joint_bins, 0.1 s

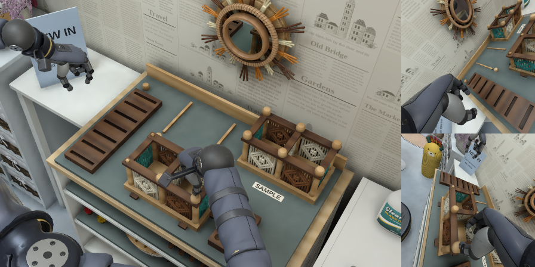R joints 78 60 -82 117 90 -56 -12, 461 -158 965, 1 -3 -100, 41 91 -2, 22, tips 15 21 124, 15 72 126, 6 43 74, -10 40 66, -21 39 60. L joints 97 75 -94 129 68 -63 45, 464 260 1018, 1 0 -100, -97 26 -1, 21, tips 15 -22 125, 15 -72 126, 6 -43 74, -10 -40 66, -21 -39 60. Torso joints 692. Base. Camera -23 -618 1931, 48 43 -76, 68 -74 1

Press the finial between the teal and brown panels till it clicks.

131 129 130 130 130 125 130 59 128 128 128 128 128 128 128 128 128 128 128 128 128 128 128 128 129 128 129 128 128 128 55 128 128 128 128 128 128 128 128 128 128 128 128 128 128 128 128 128 128 128
